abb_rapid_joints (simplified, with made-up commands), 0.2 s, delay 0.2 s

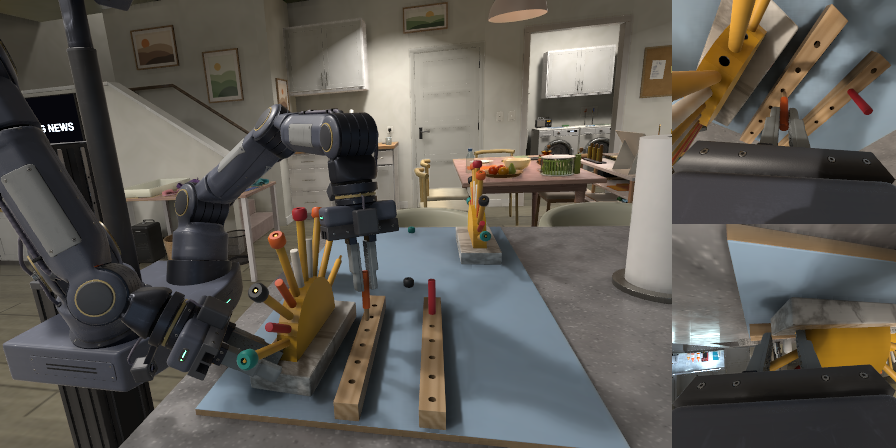R joints 34 15 -2 132 110 34 -163, 449 -303 54, 80 27 -54, -31 95 1, 30. L joints -28 67 27 44 -37 79 -11, 554 -163 114, 9 -15 -98, 87 49 0, 11. Torso joints 528. Base. Camera 669 -749 361, -25 94 -25, 97 24 -7
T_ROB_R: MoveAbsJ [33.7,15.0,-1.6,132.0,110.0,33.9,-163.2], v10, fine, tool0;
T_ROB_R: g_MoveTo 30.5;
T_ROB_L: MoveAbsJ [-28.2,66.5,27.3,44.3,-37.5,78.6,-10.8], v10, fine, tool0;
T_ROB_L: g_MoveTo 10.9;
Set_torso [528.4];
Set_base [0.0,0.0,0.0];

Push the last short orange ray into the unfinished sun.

T_ROB_R: MoveAbsJ [33.0,16.2,-1.9,131.9,111.8,31.6,-165.4], v50, fine, tool0;
T_ROB_L: MoveAbsJ [-21.8,54.9,32.3,52.7,-32.2,77.5,-16.2], v300, fine, tool0;
T_ROB_L: g_MoveTo 0.0;
Set_torso [527.2];
